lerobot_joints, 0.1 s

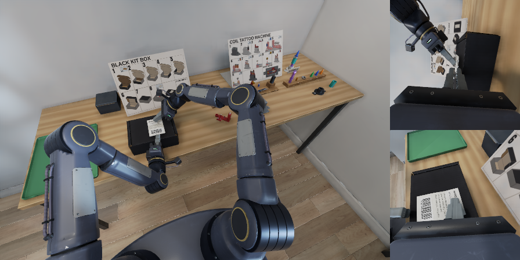R joints 15 68 31 60 -5 47 100, 663 -49 97, 17 69 -70, 97 -24 0, 0. L joints -10 76 13 113 3 -90 58, 540 -32 100, 97 -24 -9, -9 2 -100, 6. Torso joints 538. Base. Camera 44 -28 746, 58 -22 -78, -36 -93 0
{"right_j1.pos": 15.5, "right_j2.pos": 68.3, "right_j3.pos": 30.7, "right_j4.pos": 59.7, "right_j5.pos": -4.7, "right_j6.pos": 46.6, "right_j7.pos": 99.7, "right_grip.pos": 0, "left_j1.pos": -9.6, "left_j2.pos": 76.1, "left_j3.pos": 13.2, "left_j4.pos": 113.0, "left_j5.pos": 3.5, "left_j6.pos": -89.6, "left_j7.pos": 57.9, "left_grip.pos": 6, "t1.pos": 538.2, "forward.pos": 0.0, "left.pos": 0.0, "turn_left.pos": 0.0}

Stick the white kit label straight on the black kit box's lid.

{"right_j1.pos": 15.4, "right_j2.pos": 68.6, "right_j3.pos": 30.5, "right_j4.pos": 59.5, "right_j5.pos": -4.9, "right_j6.pos": 46.5, "right_j7.pos": 99.7, "right_grip.pos": 0, "left_j1.pos": -10.1, "left_j2.pos": 76.0, "left_j3.pos": 13.9, "left_j4.pos": 116.3, "left_j5.pos": 4.3, "left_j6.pos": -93.1, "left_j7.pos": 57.6, "left_grip.pos": 7, "t1.pos": 537.9, "forward.pos": 0.1, "left.pos": 0.0, "turn_left.pos": 0.0}
